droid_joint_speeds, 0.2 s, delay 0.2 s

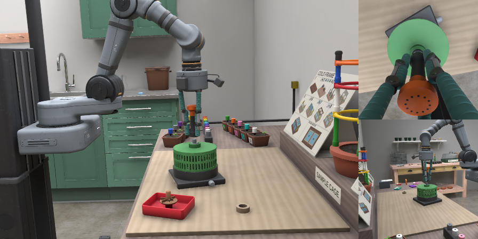R joints -15 25 13 116 -16 59 125, 509 -11 179, 0 0 -100, 49 -87 0, 30. Torso joints 744. Base. Camera 514 -1223 439, -4 98 -18, 100 4 -4

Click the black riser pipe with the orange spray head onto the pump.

[-0.01, 0.02, 0.05, 0.04, 0.03, -0.11, 0.03, 0.82, 0.000, 0.000, 0.000, 0.00]
